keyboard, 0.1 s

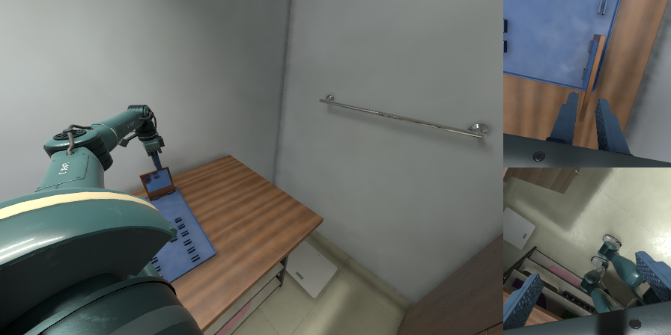R 432 201 -7, 0 100 -1, 0 -1 -100, 110. L -383 406 622, 0 100 0, -59 0 81, 22. Base. Head 40 34. Camera 573, 0 56 83, 100 0 0

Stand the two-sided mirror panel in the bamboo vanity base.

L> f6
